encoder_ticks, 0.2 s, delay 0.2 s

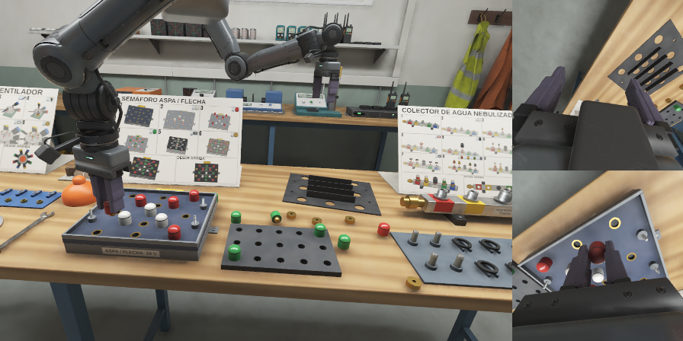R joints -24 72 -118 105 57 -25 20, -224 -413 108, 0 0 -100, -76 64 0, 24. L joints 24 -11 -39 89 16 -115 25, 461 -50 271, 0 0 -100, 0 -100 0, 94. Torso joints 689. Base. Camera -104 -979 399, 30 88 -38, 95 -30 4
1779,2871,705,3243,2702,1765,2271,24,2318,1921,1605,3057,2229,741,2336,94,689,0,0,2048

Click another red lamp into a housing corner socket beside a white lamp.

1748,2803,699,3164,2732,1760,2184,1,2318,1921,1605,3058,2229,741,2336,94,689,0,0,2048
